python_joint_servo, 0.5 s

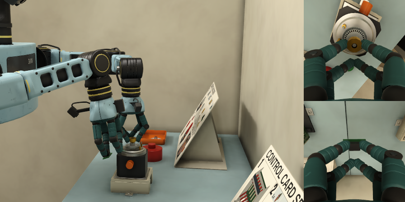R joints 82 62 -73 118 -99 93 141, 464 -238 201, 20 0 -98, -4 100 -1, 12, tips 19 -13 130, 19 15 131, -19 5 130, -19 -5 130. L joints 89 19 -88 91 -91 92 -82, 463 21 160, 0 0 -100, -90 -44 0, 18, tips 19 17 130, 19 -17 131, -19 -6 127, -19 5 127. Torso joints 748. Base. Camera 693 -1187 513, -13 97 -19, 99 14 1
right.servo_j([1.431, 1.090, -1.280, 2.058, -1.721, 1.628, 2.469])
right.gripper.move(0.012)
right.move_thumb(0.019, -0.013, 0.130)
right.move_index(0.019, 0.015, 0.131)
right.move_middle(-0.019, 0.005, 0.130)
right.move_ring(-0.019, -0.005, 0.130)
left.servo_j([1.551, 0.340, -1.530, 1.593, -1.593, 1.604, -1.439])
left.gripper.move(0.018)
left.move_thumb(0.019, 0.017, 0.130)
left.move_index(0.019, -0.017, 0.131)
left.move_middle(-0.019, -0.006, 0.127)
left.move_ring(-0.019, 0.005, 0.127)
torso.move(0.748)
base.move(0.000, 0.000, 0.000)

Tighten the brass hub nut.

right.servo_j([1.431, 1.091, -1.280, 2.058, -1.721, 1.628, 2.468])
right.gripper.move(0.000)
right.move_thumb(0.020, 0.003, 0.123)
right.move_index(0.015, -0.010, 0.118)
right.move_middle(-0.019, -0.017, 0.116)
right.move_ring(-0.019, 0.017, 0.116)
left.servo_j([1.555, 0.301, -1.533, 1.491, -1.590, 1.603, -2.607])
left.gripper.move(0.003)
left.move_thumb(0.019, 0.003, 0.125)
left.move_index(0.019, 0.004, 0.121)
left.move_middle(-0.019, 0.006, 0.121)
left.move_ring(-0.019, -0.006, 0.121)
